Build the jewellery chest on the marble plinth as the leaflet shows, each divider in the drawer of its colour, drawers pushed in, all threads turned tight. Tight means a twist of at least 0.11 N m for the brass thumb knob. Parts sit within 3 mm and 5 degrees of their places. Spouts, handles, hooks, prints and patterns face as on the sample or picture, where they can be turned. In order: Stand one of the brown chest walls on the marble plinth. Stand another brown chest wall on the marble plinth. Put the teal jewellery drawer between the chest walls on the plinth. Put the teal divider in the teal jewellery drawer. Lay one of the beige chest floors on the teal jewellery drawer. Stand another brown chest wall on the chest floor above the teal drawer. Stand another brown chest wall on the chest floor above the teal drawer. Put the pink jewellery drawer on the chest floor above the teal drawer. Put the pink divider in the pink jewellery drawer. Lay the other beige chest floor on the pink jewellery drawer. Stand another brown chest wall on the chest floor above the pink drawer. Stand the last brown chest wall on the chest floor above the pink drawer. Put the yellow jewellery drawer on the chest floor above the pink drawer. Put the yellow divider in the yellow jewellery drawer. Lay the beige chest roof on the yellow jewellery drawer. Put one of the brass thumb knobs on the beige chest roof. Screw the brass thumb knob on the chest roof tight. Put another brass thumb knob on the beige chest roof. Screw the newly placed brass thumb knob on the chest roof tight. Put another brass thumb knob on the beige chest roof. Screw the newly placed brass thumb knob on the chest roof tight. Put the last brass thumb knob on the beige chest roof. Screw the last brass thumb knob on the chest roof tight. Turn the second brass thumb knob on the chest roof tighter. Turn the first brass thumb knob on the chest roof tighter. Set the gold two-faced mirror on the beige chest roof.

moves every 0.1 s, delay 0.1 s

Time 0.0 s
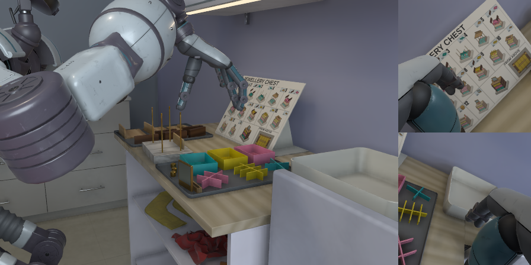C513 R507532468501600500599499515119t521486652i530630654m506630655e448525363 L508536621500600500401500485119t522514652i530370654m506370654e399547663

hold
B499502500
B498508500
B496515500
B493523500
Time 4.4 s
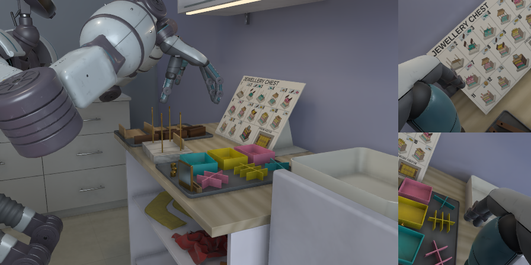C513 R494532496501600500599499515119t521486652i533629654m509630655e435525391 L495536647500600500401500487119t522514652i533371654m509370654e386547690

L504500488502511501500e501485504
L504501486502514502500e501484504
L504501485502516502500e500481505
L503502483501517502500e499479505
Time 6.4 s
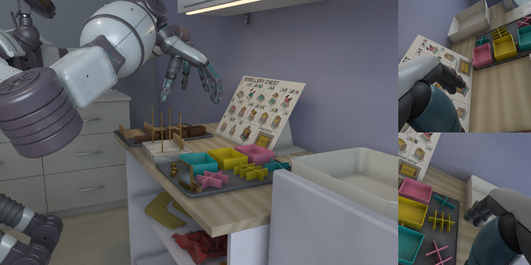C513 R494532496501600500599499515119t521486652i533629654m509630655e435525391 L497540635503600497426504567119t522514652i533371654m509370654e377510699

L500501501
hold
hold
hold
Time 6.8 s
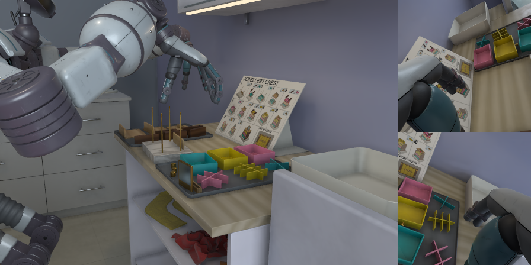C513 R494532496501600500599499515119t521486652i533629654m509630655e435525391 L498541635504600497426505567119t522514652i533371654m509370654e376509699

Ri500499501 L499500500i500501501
Rt500503501i500494501m500496500 L499502500t500497501i500506501m500504500
Rt500507501i500490501m500493500 L500505500t500493501i500510501m500507500
Rt500510501i500490500m500490500 L501507500t500490501i500510500m500510500
Rt500510500m500490500 L501509499t500490500i501506498m500510500
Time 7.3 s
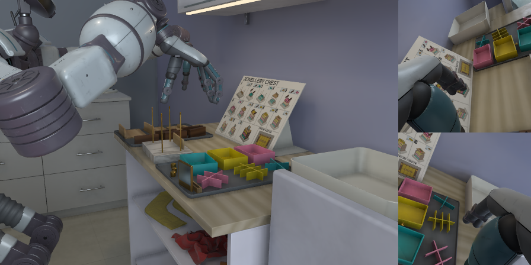C513 R494532496501600500599499515114t521490653i533622656m509626654e435525391 L497541635504600497426505567114t522510653i533378656m509374654e375509699

Rt500510500i501494499m500489500 L500512499499500500500t500490500i501506499m500511500
Rt500510500i501492500m500489500 L500515499t500490500i500507500m500511500
Rt500510500i500490500m500489500 L500519500t500489500i500509500m500511500
Rt500511500i500490500m500490500 L500522499t500489500i500510500m500510500
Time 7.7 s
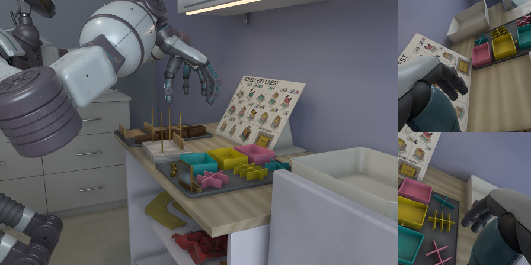C513 R494532496501600500599499515088t522503653i534612655m509612654e435525391 L498546635504600496426506567088t522497653i534388655m509388654e375511699

Rt500511500i500490500m500490500 L500525499t500489500i500511500m500510500
Rt500511500i500490500m500490500 L500526499t500489500i500511500m500511500e497504501
Rt500510500i500489500m500489500 L500529500t500490500i500511500m500511500
Rt500509500i500489500m500489500 L500530500t500491500i500511500m500511500
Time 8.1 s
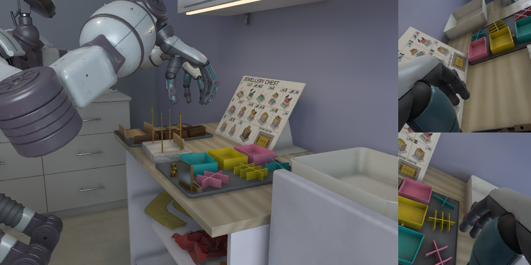C513 R494532496501600500599499515062t522517653i534598655m509599655e435525391 L498556634504600496426505567061t522483653i534402655m509401655e374514699

Rt500509500i500489500m500489500 L500531500t500491500i500511500m500510500
Rt500509500i500490500m500489500 L500529500t500491500i500510500m500510500
Rt500510500m500489500 L500525500t500491500i500505500m500505500
Rt500510500i500494500m500495500 L500523500t500492500i500505500m500505500
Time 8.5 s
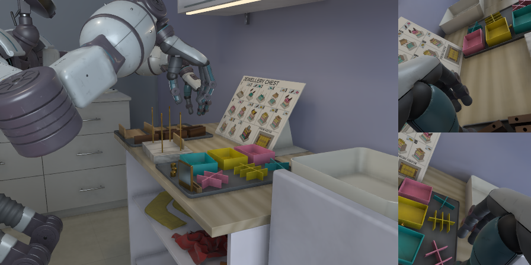C513 R494532496501600500599499515036t521528653i534584655m509585655e435525391 L498568634504600496426505567036t522471653i534416655m509415655e374517699

Rt500499500i500498500m500499500 L500519500t500497500m500504500
Rt500507498i499493498m500495498 L500516500t500501500i500501500m500501500e500502500
Rt500501500i500498500m500498500 L500512500t500495499i499504499m500503499e501498500
Rt500504500i500499500 L500510500t500499500i500501500m500501500e500501500
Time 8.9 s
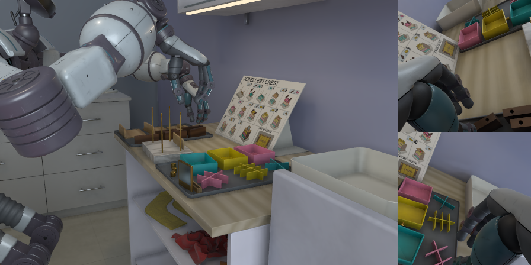C513 R494532496501600500599499515023t522535653i534578654m509578654e435525391 L498576635504600496426506567025t522466653i534420655m509420655e374519699

Rt500504499i500498499m500498499 L500506500t500498500i500501500m500501500e500502500
Rt501514496i499492498m500493497 Li500499500m500499500
Rt500499500i500501500m500501500
Rt500501500i500501500m500500501
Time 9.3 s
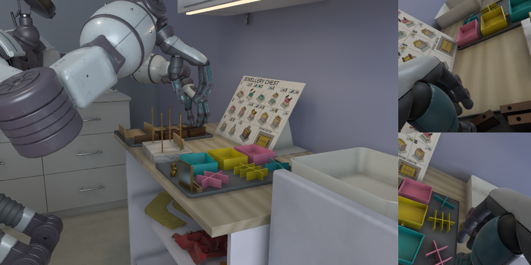C513 R494532496501600500599499515007t522546651i533572653m509572652e435525391 L498579635504600496426506567022t522463653i533422654m509421654e374519699

Rt499493502i501505501m500504502
L500502500
L500505500
Rt500499501 L500507500
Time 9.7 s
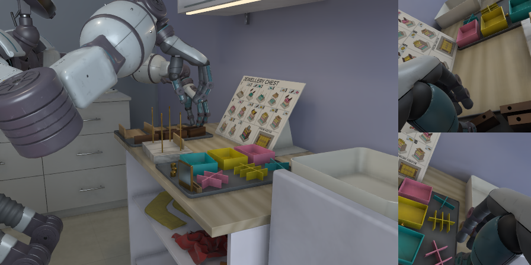C513 R494532496501600500599499515016t521540652i534577654m509576654e435525391 L498579635504600496426506567022t522463653i533421654m509421654e374519699

L500506500
L500506500
L500506500
L500506500
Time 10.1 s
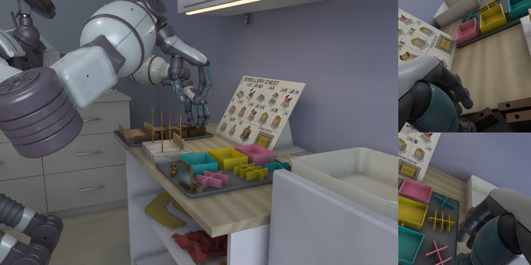C513 R494532496501600500599499515018t521539653i534577654m509577654e435525391 L498582635504600496426505567022t522463653i533421654m509421654e374520699

L500506500
L500506500
L500506500
L500505501
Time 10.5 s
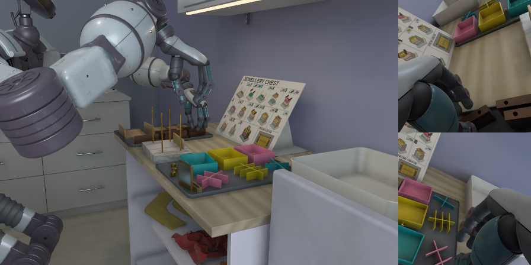C513 R494532496501600500599499515018t521539653i534577654m509577654e435525391 L498585635504600496426506567022t522463653i533421654m509421654e374521699

L500504501
hold
L500500500
hold
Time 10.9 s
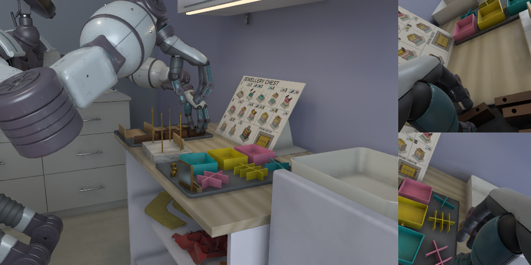C513 R494532496501600500599499515018t521539653i534577654m509577654e435525391 L497586635504600496426506567022t522463653i533421654m509421654e374522699

Lt500498500i500501500m500501500
Lt500495500i500504500m500504500
hold
Lt499495500i500504500m500504500
Lt499496500i500504500m500504500
